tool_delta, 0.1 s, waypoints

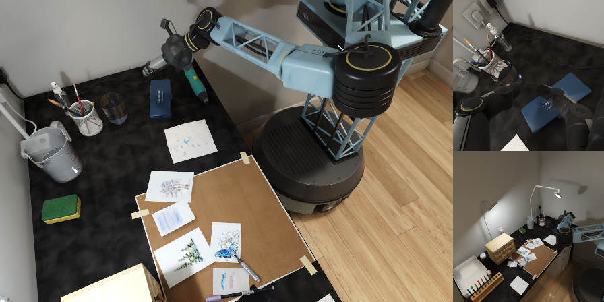R -252 667 819, -78 62 8, 41 40 82, 24, tips 0 -25 176, 30 122 159, 0 23 178, -30 122 159. Camera 835, 0 81 58, 100 0 0

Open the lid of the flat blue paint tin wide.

R506506482498500537499t500500500i500503497m500500500r500503497
